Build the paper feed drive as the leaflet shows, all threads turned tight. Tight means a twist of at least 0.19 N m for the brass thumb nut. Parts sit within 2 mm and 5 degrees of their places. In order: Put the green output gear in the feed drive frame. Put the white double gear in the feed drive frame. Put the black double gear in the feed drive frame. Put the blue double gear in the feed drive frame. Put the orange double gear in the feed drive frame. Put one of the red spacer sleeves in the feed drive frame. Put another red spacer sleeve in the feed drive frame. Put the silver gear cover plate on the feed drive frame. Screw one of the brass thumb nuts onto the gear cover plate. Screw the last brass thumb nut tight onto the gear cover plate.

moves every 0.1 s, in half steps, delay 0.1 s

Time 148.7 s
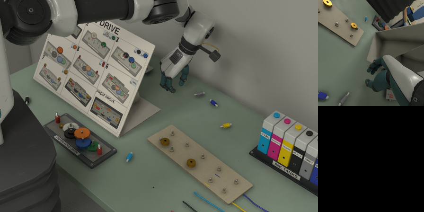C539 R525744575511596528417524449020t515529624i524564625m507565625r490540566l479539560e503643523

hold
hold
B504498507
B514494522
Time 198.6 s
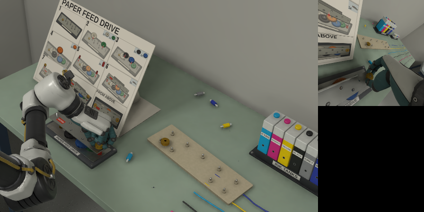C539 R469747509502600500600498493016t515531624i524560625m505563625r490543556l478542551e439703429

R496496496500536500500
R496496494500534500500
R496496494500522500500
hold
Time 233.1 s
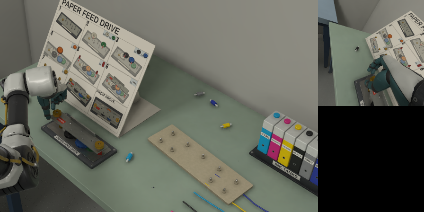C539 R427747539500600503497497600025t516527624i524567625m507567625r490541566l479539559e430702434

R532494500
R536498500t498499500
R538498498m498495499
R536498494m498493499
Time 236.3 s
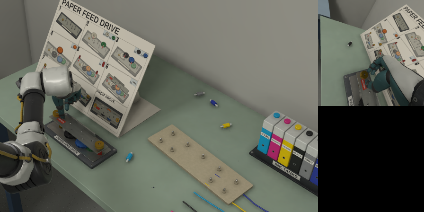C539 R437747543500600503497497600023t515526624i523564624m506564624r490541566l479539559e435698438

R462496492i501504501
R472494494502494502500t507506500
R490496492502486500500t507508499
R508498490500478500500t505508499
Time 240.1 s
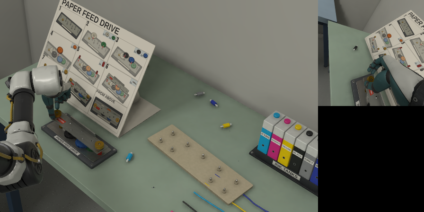C539 R431747542500600503493497600027t516524625i523567625m506567625r490541566l479539559e431700437

R514498488500476500500t501505499
R512496490500484500500
Rt497503500
Rt496502500
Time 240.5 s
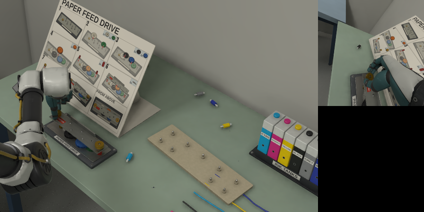C539 R433747541500600503480497598024t519528624i523567625m506567625r490541566l479539559e436699436

Rt496501500
Rt495501499
hold
Rt496501499
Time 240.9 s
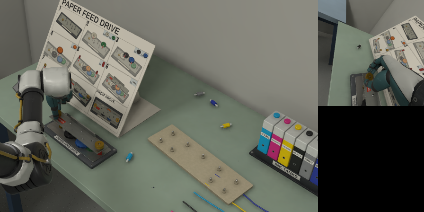C539 R433747541500600503480497598024t516527624i523567625m506567625r490541566l479539559e437699436

hold
hold
Rt500499500i500496500m500495500
Rt501499500
Ri500495500m500495500
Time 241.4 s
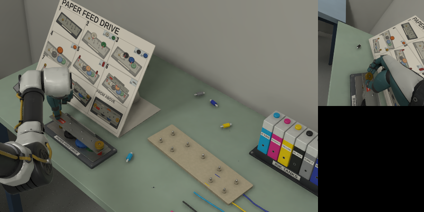C539 R433747541500600503480497598024t513527624i523566625m506566625r490541566l479539559e437699436

Ri500495500m500499500
Rt501500500i500495500
Rt501505499i500498499m500496498
Rt502517496i499493497m500491496r500500498l500500498
Rt503527491i498488495m499486494r500500497
R498496498500502500500t503521493i498490496m499488495l501500497
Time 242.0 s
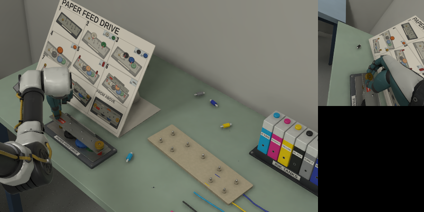C539 R433747541500600503480497598018t514528624i524561625m506562625r490541565l478539558e437699436

R498496498500514500500t503519494i498491497m500489496r500500497
R498496498500528500500t503520493i498490496m500489495r500500497l501501498
R498496498502538500500t503524492i498489496m500487494l501501498
R498496498502540500500t504526490i498487495m499486493r500500497l500500498
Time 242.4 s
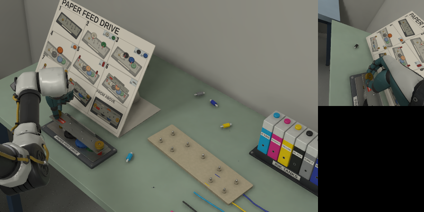C539 R433747541500600503496497600017t513529623i523560625m506562625r490540561l479540555e434700435

R498496498500540500500t505528490m499485493l500500498
R498496498500538500500r500501497l500500498
R498496498500538498500l500501498
R498496496500538498500
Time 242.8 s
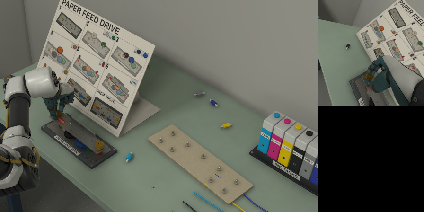C539 R433747541500600503519497598017t512529623i524559625m505562625r490541558l479540553e430701435

R500496496500538500500t508528490r500501498l500501499
R500496496500538500500
R500496496500540500500
R498496498500538498500m500484492r499501499l500501499
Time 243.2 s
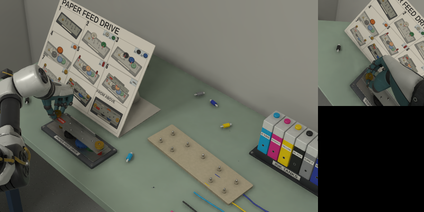C539 R433747541501600503544497590017t511529623i524560625m505562625r490542556l478541551e425701436

R498496496500526500500
hold
hold
hold
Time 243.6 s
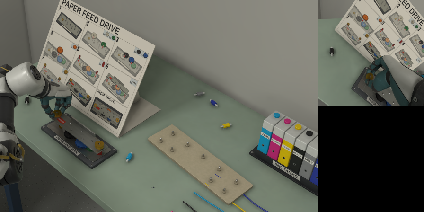C539 R433747541501600502556497582016t515530624i524559624m506563626r489543556l478542551e421700438

R500496496500514498500
R500496496500528498500
R500496496500536500500
R502496494498536500500t505526489m499481491
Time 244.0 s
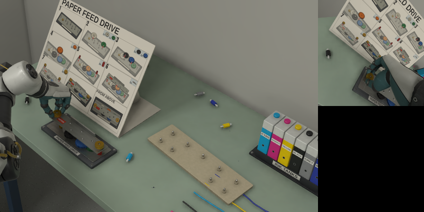C539 R433747541502600502566497575016t514530624i524558624m506564626r489543556l478542551e419699440

R502496494498536500500
R502496494500538500500
R502496494500538500500
R500496494500538500500t509526490m499480491
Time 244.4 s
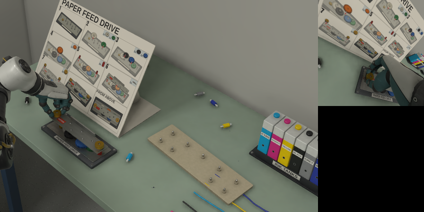C539 R433747541502600502582497557016t511530623i524558624m506564626r489543556l478542551e415695444

R500496494498538500500
R500496494498536500500
R500496490498524498500
Rt502523491m500479490
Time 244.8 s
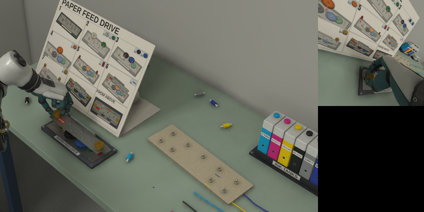C539 R433747542503600502593497536010t521535622i524556624m505564626r489543556l478542551e411689450

Rt496518492m500478489
hold
R500496488t494518493i498492497m496479490
R498494494500500500500
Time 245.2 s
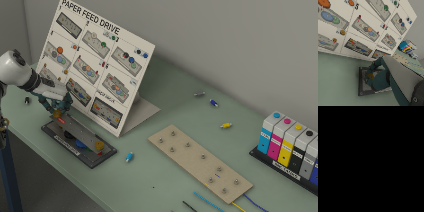C539 R433747542503600502594496534010t522535622i524556624m511564626r489543556l478542551e411688451

hold
Rt494519492i498493497
hold
Rt496517493i499495498m500481491
R500496488t498508497i500498499m500491496
R500496486496500502500t500499500i501500500m500501500
R500498486t500498500i500502500m500502500
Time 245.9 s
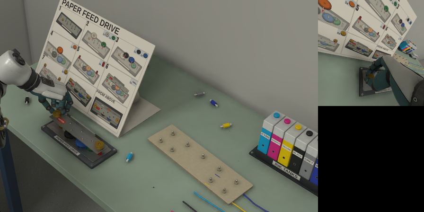C539 R433747542503600502594496534010t520535623i523556624m505564626r489543556l478542551e410688452

Rt499495500i500503500m500504500
Rt497493501i500507500m500503499r500498502l500499501
Rt495492501i499508500r500498506l501497503
Rt496495501i499508500m501500499r500500505l501498506
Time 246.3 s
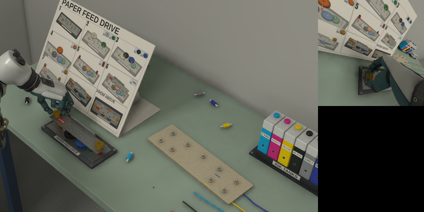C539 R433747541503600501594497534021t520530623i524562625m505569626r489542556l478542551e411688451

R500496496t497498501i499506501r500500504l501499504
Ri500501501l500500502
Rr500500502l500500502
Rr500500502
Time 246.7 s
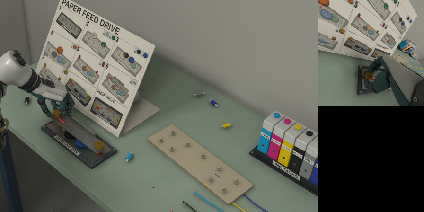C539 R433747541503600500594497534029t515525624i523569625m506569625r490541563l478540557e411688451

hold
Rr500500502l500500502
hold
Rl501500501
Rr500499501
Rl501499501
R498496498500496500500t500502500i500499500
R498496498500482500500t500506499i500497499m500498499r500500499l500500499
R500496496500468500500t499500500i500499500m500499500r501500500l500501500
